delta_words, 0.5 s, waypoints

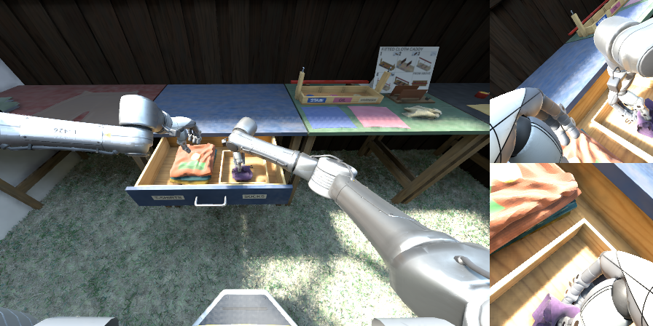R -28 589 542, 5 90 -43, -24 43 87, 8, tips 17 38 134, 25 62 135, 7 64 135, -11 59 132. L -199 394 486, 4 99 10, -36 10 -93, 35, tips 14 -25 135, 25 -76 136, 6 -76 135, -12 -77 132. Base. Head 0 45. Camera 1302, 0 71 70, 100 0 0

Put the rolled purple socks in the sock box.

R left 1 down 9 away 5 tipaway 0 close 8t501510497i499495498m500497498r500500500 L right 0 tipaway 0 open 1t500500500 B500500500 E499500
